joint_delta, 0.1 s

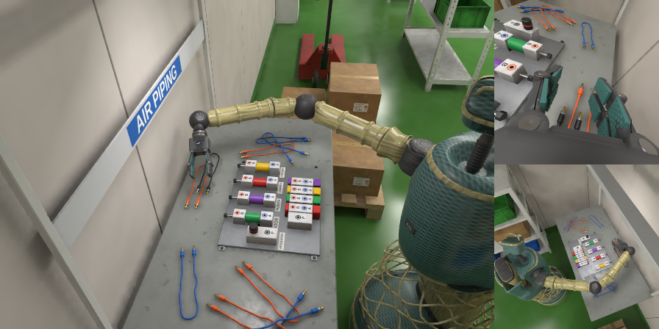R joints 99 53 83 62 151 78 -73, 912 -383 109, 11 84 -53, 98 -18 -9, 58. Torso joints 473. Base. Camera 880 756 1078, -11 -76 -64, -98 17 -4

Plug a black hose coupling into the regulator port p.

R466524517509500425474500 T501 B500500500
